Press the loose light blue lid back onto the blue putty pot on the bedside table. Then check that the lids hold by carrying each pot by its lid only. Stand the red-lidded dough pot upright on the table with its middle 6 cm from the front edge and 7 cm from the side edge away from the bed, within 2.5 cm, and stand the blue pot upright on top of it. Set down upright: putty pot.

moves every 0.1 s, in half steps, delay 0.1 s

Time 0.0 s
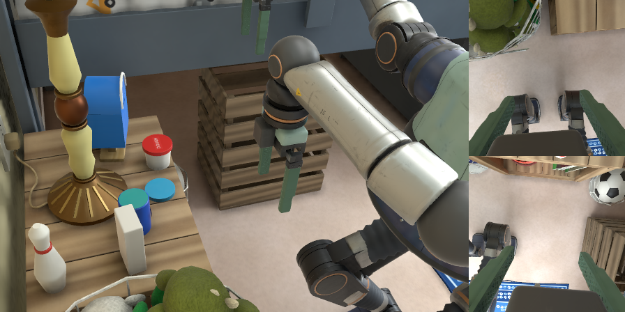C540 R517622487500600500468500595080e570580532 L524639391499600500468500595080e564590333

hold
R498502501
R494506507498504501500
R488514513497508503500
R480524522495514504500
R472534527493518505500e504536516
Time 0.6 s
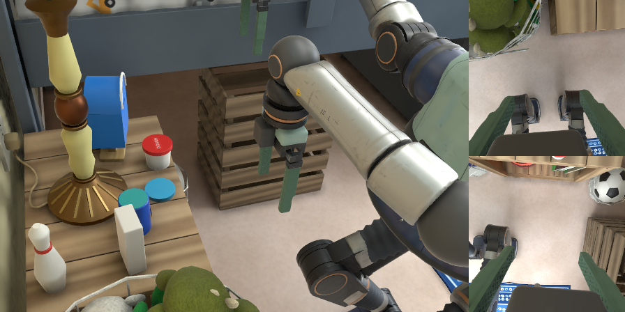C540 R515624489498600499472501596080e570585534 L524639391499600500468500595080e564590333

R465548532492520507500e504546518
R462560531492522507500
R458572524492522507500
R452582515492522507500
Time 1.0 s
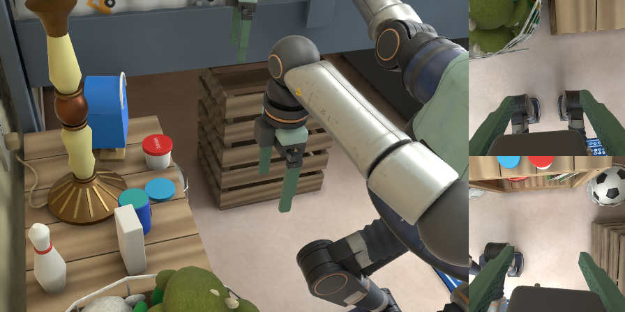C540 R508635496493599493488506599080e569598538 L524639391499600500468500595080e564590333

R448590502494520507500e477576500
R446592486496516506500e465584492
R445598467498512505500e459586481
R445590450499506509500e453572470
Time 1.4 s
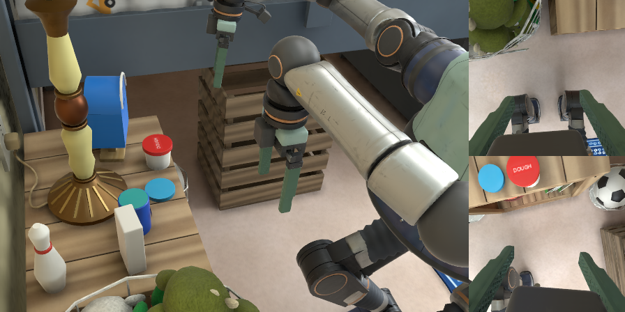C540 R498653496488599489500511599080e564611537 L524639391499600500468500595080e564590333

R444582433502500510500e448566462
R445572420504496511500e442556453
R448556410506494515500e445546450
R453542406506490517500e447532449
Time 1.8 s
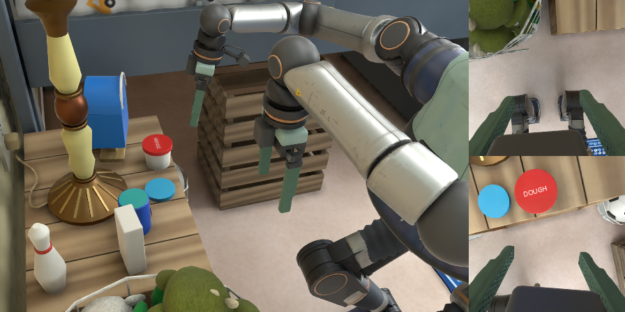C540 R484673480481598491500509600080e550629526 L524639391499600500468500595080e564590333

R458530409506488517500e448522446
R463518416506488517500e457516452
R469512426506490517500e465512455
R475506439506490515500e472504464
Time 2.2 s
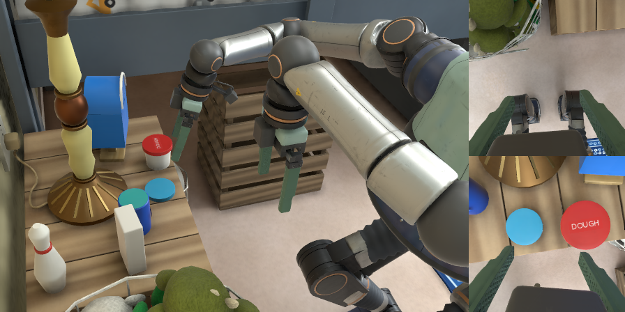C540 R475679461470595494491504600080e540633515 L524639391499600500468500595080e564590333

R483502453504492511500e480500473
R489500470503494508500e487502483
R497500486e496502495
Re501500502
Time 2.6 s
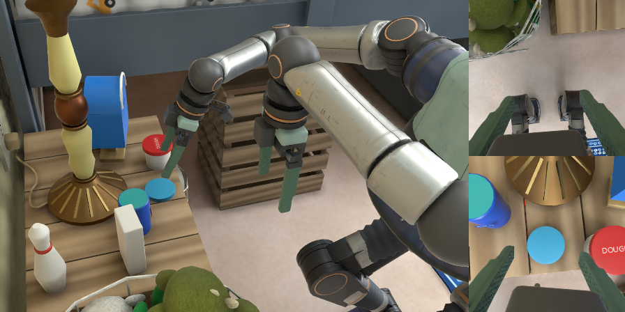C540 R471679452463593495486500599080e537633510 L524639391500600500468500595080e564590333

hold
R500500500
hold
R498510501
R498524501
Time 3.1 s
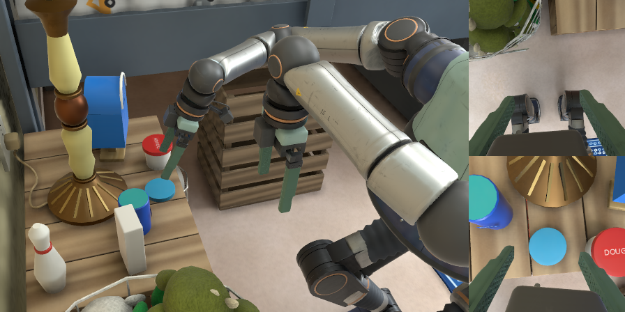C540 R471680452463593495486500599080e537633511 L524639391499600500468500595080e564590333

R496546501
R492570503
R488576502498500501500
R483566500
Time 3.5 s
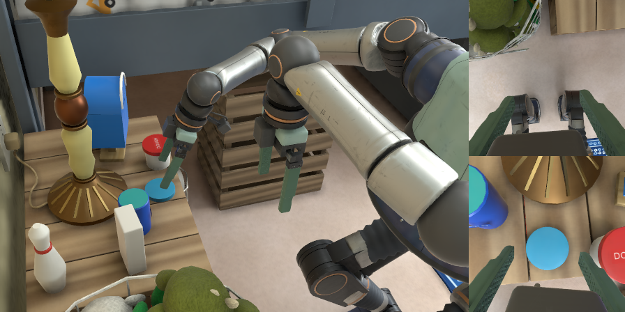C540 R470691452463593495486500599080e538638509 L524639391499600500468500595080e564590333

R485546499
R489528498
R494514500
hold
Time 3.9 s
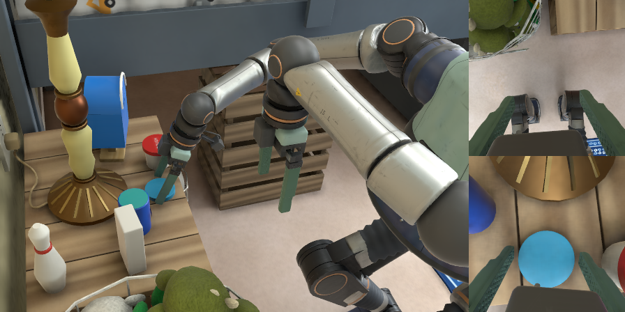C540 R467700452463593494486500599080e538641507 L524639391499600500468500595080e564590333

hold
R500500500500500500485
R500500500
hold
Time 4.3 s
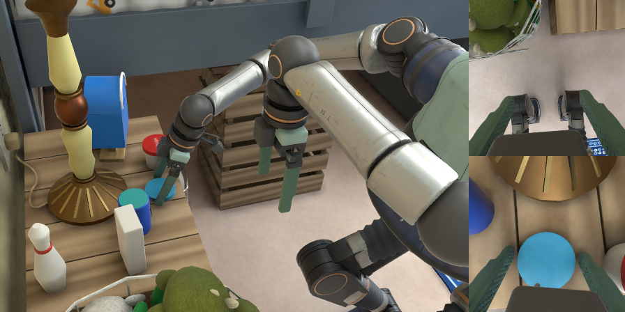C540 R467701452463593494486500599076e538641507 L524639391499600500468500595080e564590333

hold
hold
R500492500
R499480498500500500494
R497458492500498500500
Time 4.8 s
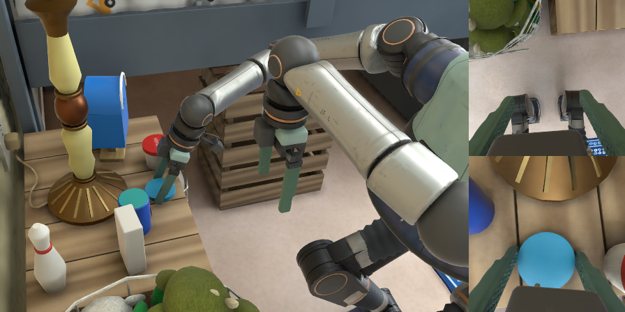C540 R467700452463593494486500599070e538640507 L524639391499600500468500595080e564590333

R494436485500492500500
R492422479500482500500
R493422475502472499500e481466494
R491430469502466499500
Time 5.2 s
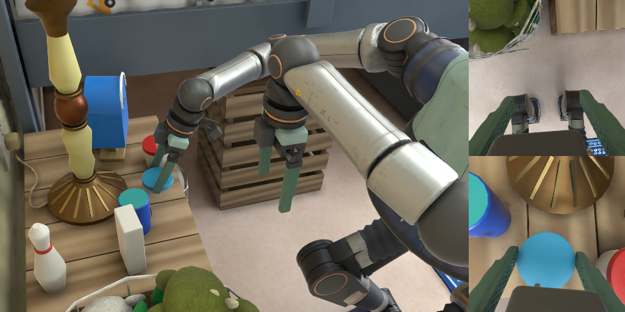C540 R466685448464593491476500597070e534635506 L524639391499600500468500595080e564590333

R489440464500464500500
R485450454500464500500
R483462447500466500500
R479476437500466500500
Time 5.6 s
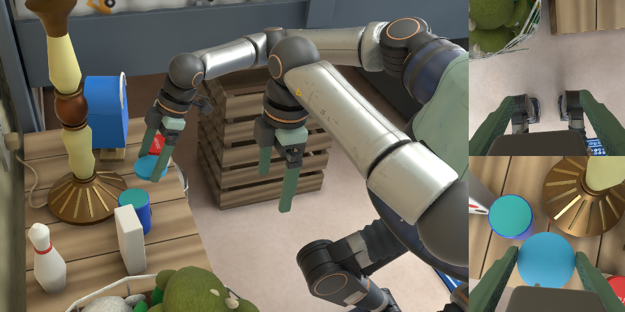C540 R463673439468593482451500587070e529631500 L524639391499600500468500595080e564590333

R477488432501468502500
R479496437501474502500
R483500453500484500500
R490500474498492501500
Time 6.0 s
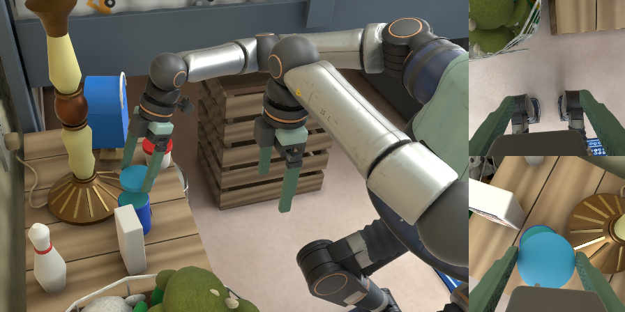C540 R459671427472593476434500575070e525630490 L524639391499600500468500595080e564590333

hold
hold
hold
R498502501
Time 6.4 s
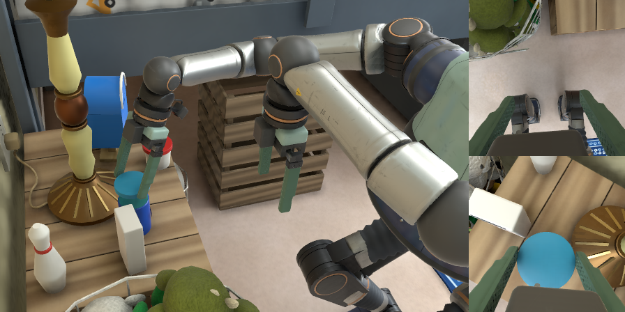C540 R458671423472593474432500573070e525629487 L524639391499600500468500595080e564590333

R498514501
R499526498
R499534498
R500536500
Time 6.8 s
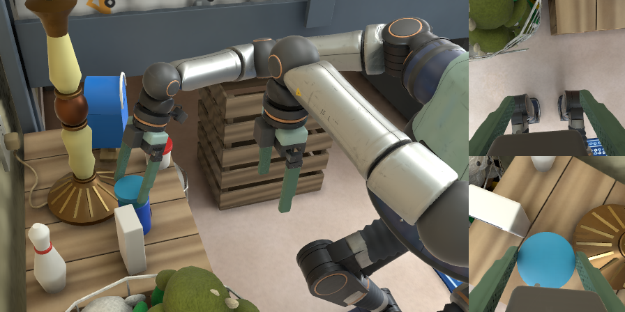C540 R457674423472593474432500573070e525631487 L524639391499600500468500595080e564590333

R500528500
R500518500
R502514499
R500514500
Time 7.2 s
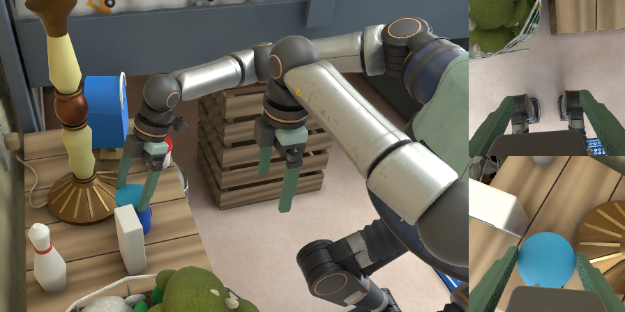C540 R458680423472593474432500573070e526634487 L524639391499600500468500595080e564590333

R500508500
hold
R501506502502500499500
hold
R500500500500500500500
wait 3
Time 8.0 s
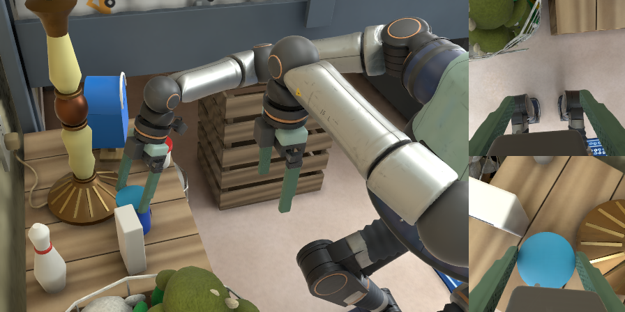C540 R458680423472593474432500573070e526634487 L524639391499600500468500595080e564591333

R500500500500500500510
R500500500500500500506
hold
R500494500
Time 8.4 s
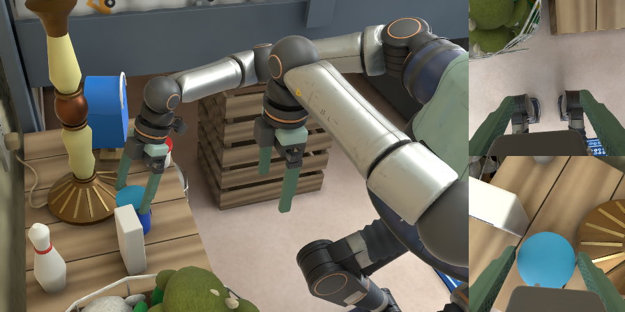C540 R458681423472593474432500573076e526634487 L524639391499600500468500595080e564590333

R500488500
R497482499502500499500
R496480495
R496486495
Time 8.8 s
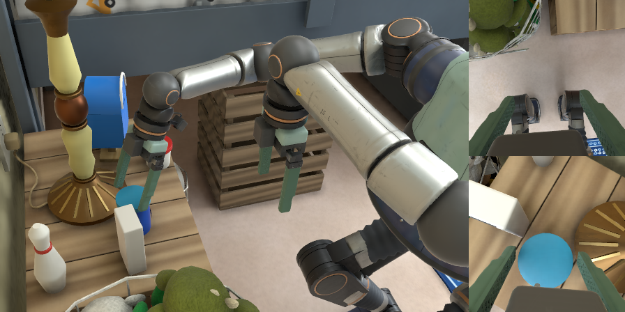C540 R457677423473593475432500573076e525632486 L524639391499600500468500595080e564590333

hold
R500500500
hold
R500500500500500500468
hold
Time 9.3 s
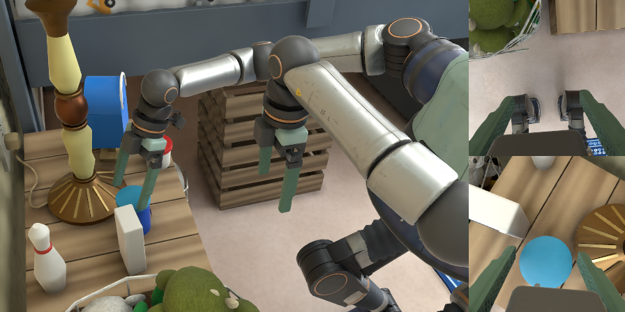C540 R457676423473593475432500573075e525632486 L524639391499600500468500595080e564590333

R500500500
hold
hold
hold
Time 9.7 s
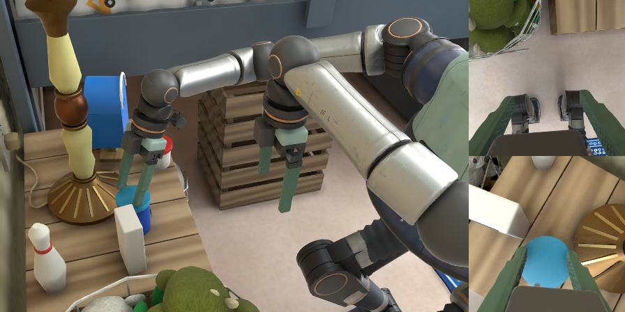C540 R457676423473593475432500573044e525632486 L524639391499600500468500595080e564590333

hold
R500506500
R502512499
R503514501
R503514501
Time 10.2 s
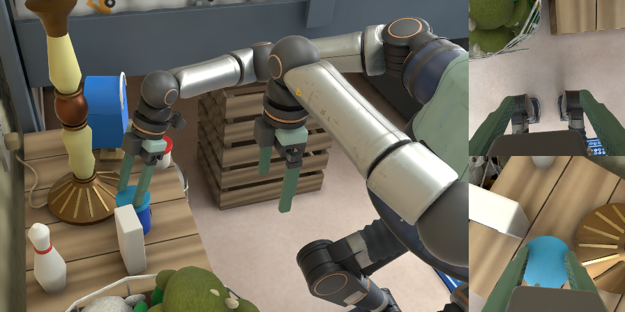C540 R457678422473593475432500573044e525633486 L524639391499600500468500595080e564590333

R503518501500500500500
R503524503
hold
hold
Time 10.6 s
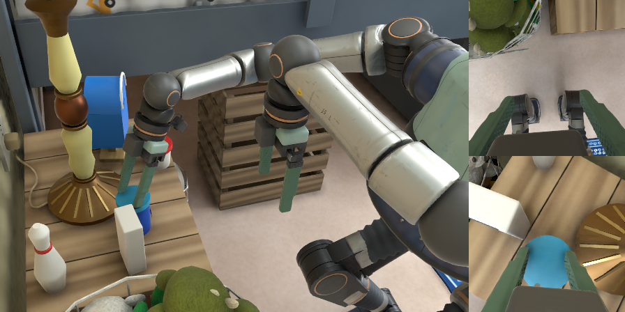C540 R457678422471592474432500573044e525633487 L524639391499600500468500595080e564590333

R506534504
R506542504
R507552506
R507558508
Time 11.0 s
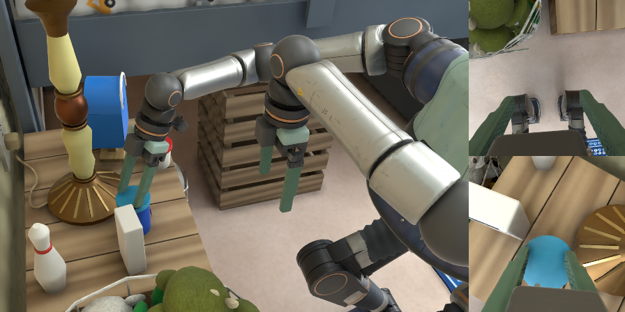C540 R457678422470592473432499573044e526634487 L525639391499600500468500595080e564590333

R507560508
hold
R507550506
R506536504
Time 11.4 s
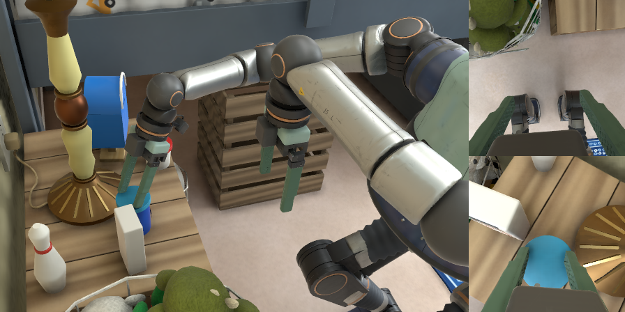C540 R457678423470591472432500573044e526634488 L525639391499600500468500595080e564591333

R503518501
R502504499
R502498499
R502496499
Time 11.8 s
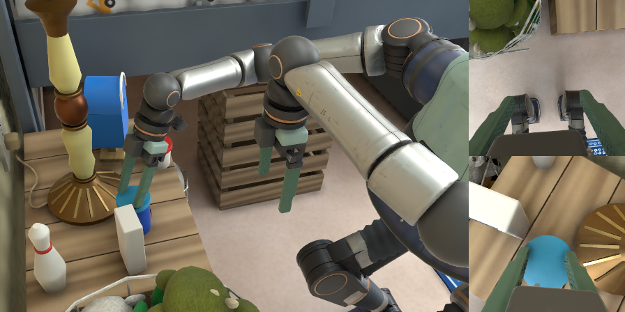C540 R457678423472593474432500573044e525633486 L524639391500600500468500595080e564591333

R500496500
hold
hold
hold
R501490508500500500536
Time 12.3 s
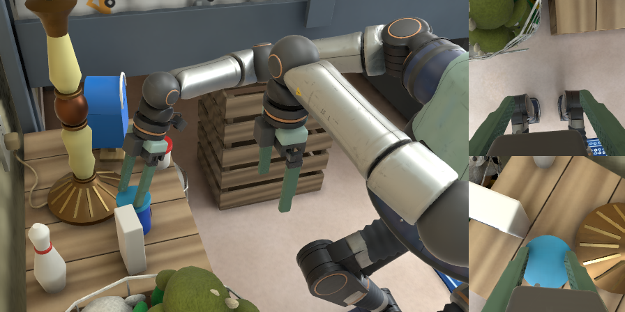C540 R457678422473593475432500573044e525633486 L524639391499600500468500595080e564590333

R504480522
R508482550500504500500
R511490577500510500500
R513498593500522500500
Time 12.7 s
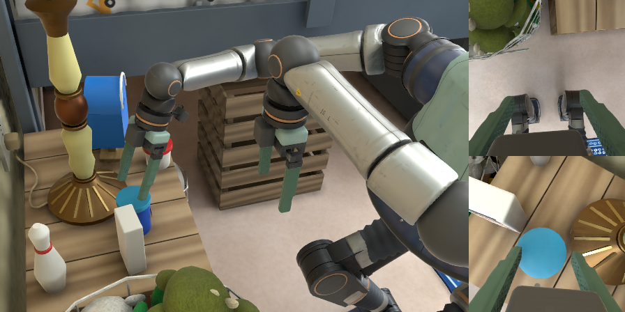C540 R458674428472593475433500574066e526632491 L524639391499600500468500595080e564590333

R513500600500530500500e531492574
R514502595499534498500
R513502589499536498500
R511500590500536500500
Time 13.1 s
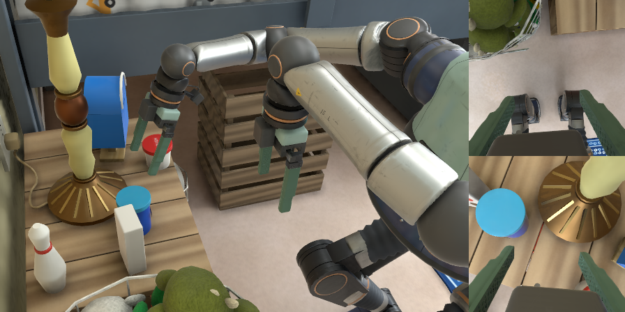C540 R462674451467593482452500588080e535631510 L524639391500600500468500595080e564590333

R512502591500534500500
R512508591500532500500
R512514585500526500500
R508522557500516500500
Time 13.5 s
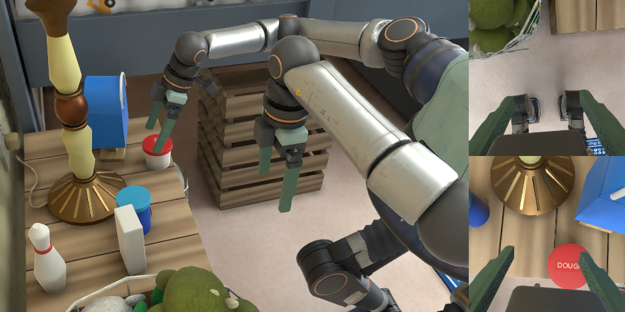C540 R464675469464593490473500596080e542629518 L524639391500600500468500595080e564590333

R505526526
R501518508
hold
R500502500
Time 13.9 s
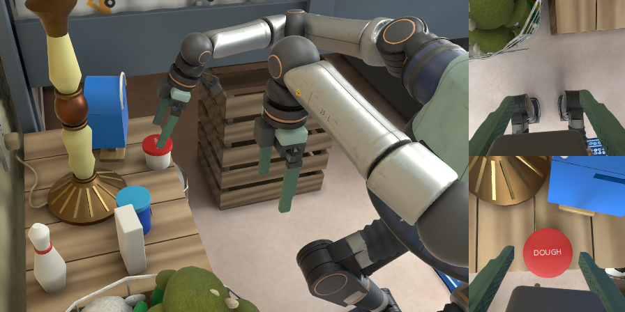C540 R465679477463592492480500598080e546628522 L524639391499600500468500595080e564590333

hold
R500502500
R498510501
R496522499501500497500
R493532498
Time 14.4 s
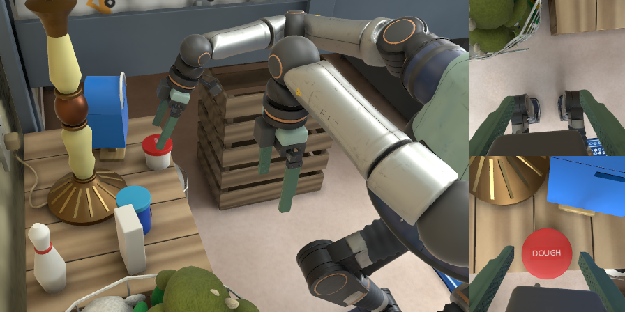C540 R465681477464593493480500598080e545629522 L524639391499600500468500595080e564590333

R493536498
R496528499
R496518499
R497510499
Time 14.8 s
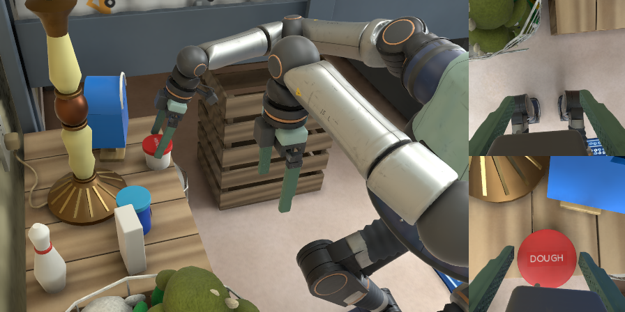C540 R464688477464593493480500598080e545632520 L524639391499600500468500595080e564590333

hold
hold
hold
R500500500500500500487
hold
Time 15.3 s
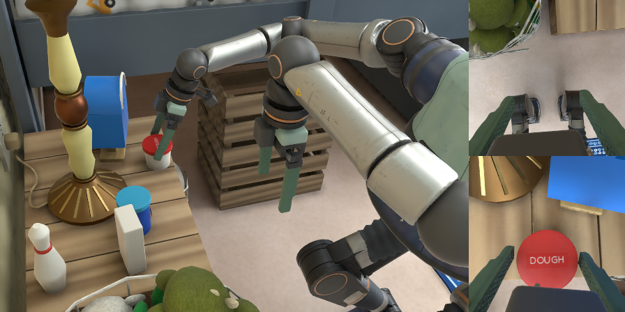C540 R463688477464593493480500598078e545632520 L524639391499600500468500595080e564590333

hold
hold
R500494500500500500493
R501484497
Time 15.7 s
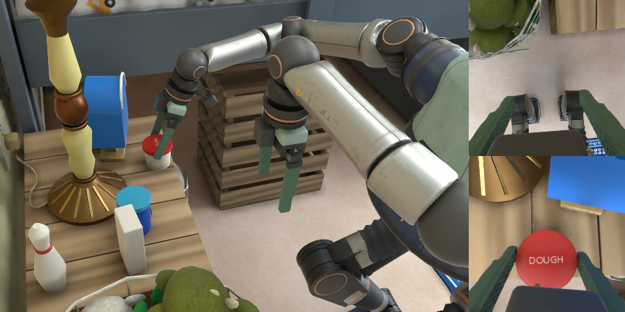C540 R464688477464593493480500598073e545632520 L524639391499600500468500595080e564590333

R505472483
R510462462
R514458439e481492483
R520456420500496500500
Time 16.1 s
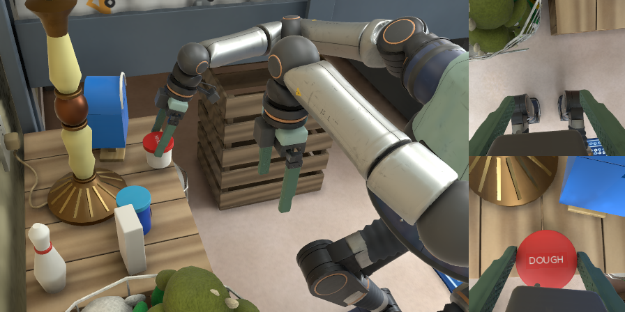C540 R465681471464593493480500598073e543631519 L524639391500600500468500595080e564590333

R526464409500490500500
R533472403500488500500
R536482401498486501500
R539492403498482501500
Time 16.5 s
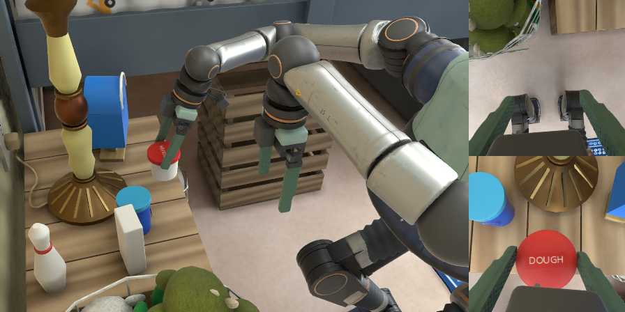C540 R472674448464593490472500596073e536632510 L524639391499600500468500595080e564590333

R536498400500482500500
R531500399500482500500
R526500397500480500500
R520500397498480501500e472504429
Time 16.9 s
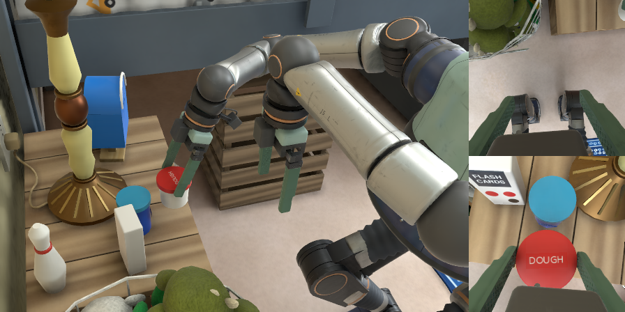C540 R479674426466593485458500591073e530635497 L524639391499600500468500595080e564590333

R512510400498482501500e476504430
R504528411498486501500
R501546434498488501500
R501554468500490500500
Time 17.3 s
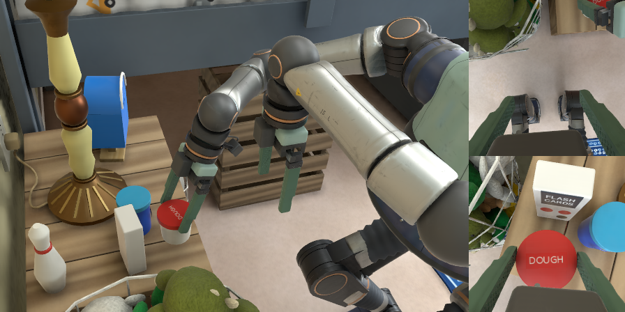C540 R481680407468593480448500586073e526638483 L524639391499600500468500595080e564590333

R501548491500494500500
R499534498500496500500
R500520500
R500514500
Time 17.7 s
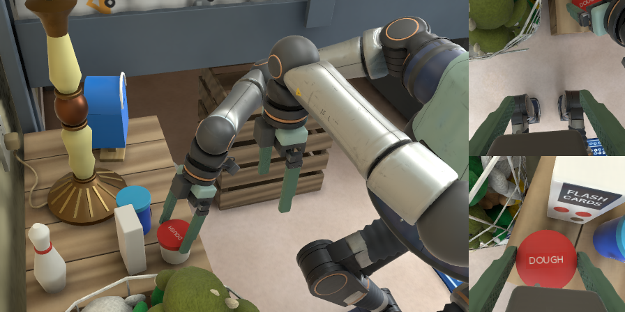C540 R480688406469593480445500584073e528641482 L524639391499600500468500595080e564590333

R500510500
hold
hold
R500500500
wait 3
R500500500500500500510
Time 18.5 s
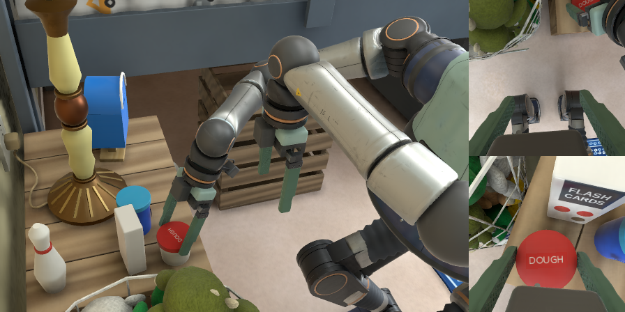C540 R480688405469593480445500584073e528641482 L524639391499600500468500595080e564590333

hold
hold
hold
R500498500
R500490500
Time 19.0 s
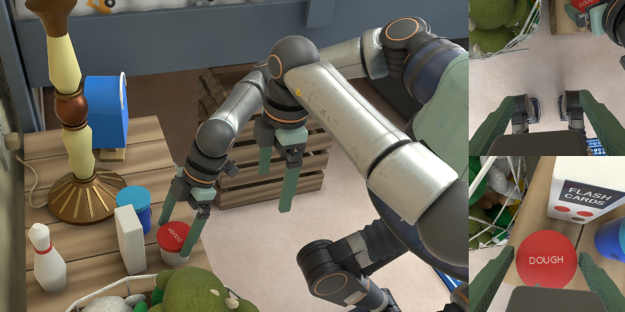C540 R480688405469593480445500584080e528641482 L524639391499600500468500595080e564590333

R501474502500498500500
R497452503
R489438510500494500500
R471440526500488500500
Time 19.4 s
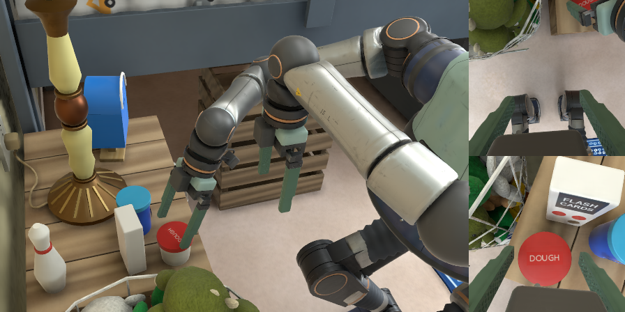C540 R480681406469593479444500583080e527639483 L524639391499600500468500595080e564590333

R452454543500486500500
R439476554500484500500
R438492557500484500500
R443498553500488500500
